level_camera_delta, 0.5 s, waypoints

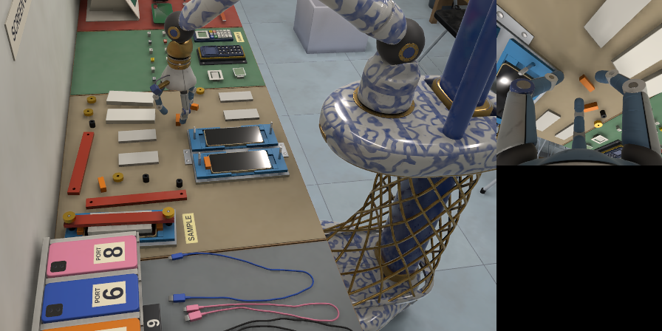R -136 834 1160, -4 100 1, -44 -2 90, 55, tips 0 -35 147, 31 18 147, -30 17 147. Base. Camera 892, 4 66 75, 100 -7 0

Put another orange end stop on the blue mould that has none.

R482519529500483504499t500500500i500500500m500500500 B500500500
